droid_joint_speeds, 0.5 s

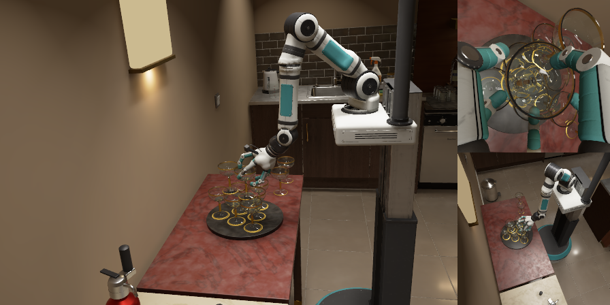R joints -30 40 135 47 -41 103, 516 123 250, 68 -17 -72, -44 -87 -21, 96, tips 0 -60 147, 43 -14 145, 35 50 147, -28 39 146, -45 -15 146. Torso joints 981. Camera 247 1717 954, 20 -92 -35, -98 -18 -8

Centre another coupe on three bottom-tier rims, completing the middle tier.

[0.00, 0.00, 0.00, 0.00, 0.00, 0.00, 0.28, 0.000, -0.003, -0.001, 0.016, -0.005, 0.001, 0.003, 0.001, 0.000, -0.009, 0.011, 0.000, -0.014, -0.004, 0.001, 0.000]
